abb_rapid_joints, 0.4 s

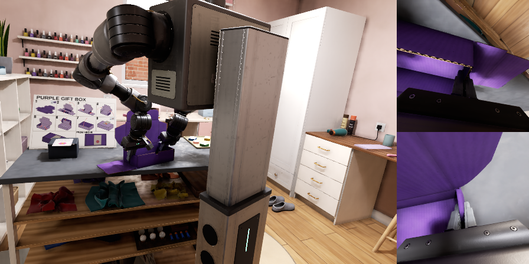R joints 64 27 -109 103 -39 -61 -38, 511 -122 843, 58 2 -82, 6 -100 2, 9. L joints 75 1 -123 95 -64 -41 10, 474 88 834, 40 3 -91, -8 100 -1, 2. Torso joints 849. Base. Camera -510 581 1238, 71 -67 -23, -67 -74 9
T_ROB_R: MoveAbsJ [63.6,26.5,-109.1,102.8,-39.4,-61.0,-38.2], vmax, fine, tool0;
T_ROB_R: g_MoveTo 8.7;
T_ROB_L: MoveAbsJ [75.3,1.0,-122.6,94.6,-63.8,-40.5,10.0], vmax, fine, tool0;
T_ROB_L: g_MoveTo 2.4;
Set_torso [848.8];
Set_base [0.0,0.0,0.0];

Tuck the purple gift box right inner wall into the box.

T_ROB_R: MoveAbsJ [63.5,25.5,-111.0,99.8,-35.4,-59.2,-40.5], vmax, fine, tool0;
T_ROB_R: g_MoveTo 5.7;
T_ROB_L: MoveAbsJ [74.8,1.0,-122.9,93.4,-62.9,-40.1,8.9], vmax, fine, tool0;
T_ROB_L: g_MoveTo 0.1;
Set_torso [847.8];
